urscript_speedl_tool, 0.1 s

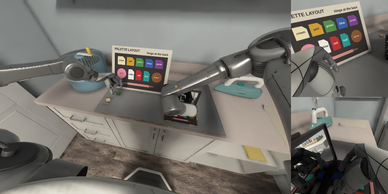R 253 501 363, 14 84 53, 98 -3 -21, 12, tips 16 31 123, 18 70 124, 7 48 72, -11 45 65. L -156 393 422, 43 89 -17, -36 -1 -93, 24, tips 15 -22 122, 17 -79 124, 7 -47 80, -11 -44 72. Base. Head 11 47. Camera 525, 0 73 68, 100 0 0

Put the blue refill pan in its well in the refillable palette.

speedl(in_tool([-0.005, 0.001, 0.002, 0.02, -0.06, 0.01]), a=5) # right
rq_move(218) # right
set_thumb([0.000, 0.000, 0.000]) # right
set_index([0.000, 0.000, 0.000]) # right
set_middle([0.000, 0.000, 0.000]) # right
set_ring([0.000, 0.000, 0.000]) # right
speedl(in_tool([0.001, -0.002, -0.004, 0.00, 0.00, 0.00]), a=5) # left
rq_move(196) # left
set_thumb([0.000, 0.000, 0.000]) # left
set_index([0.000, 0.000, 0.000]) # left
set_middle([0.000, 0.000, 0.000]) # left
set_ring([0.000, 0.000, 0.000]) # left
set_base([0.000, 0.000, 0.00])
set_head([0.00, 0.00])
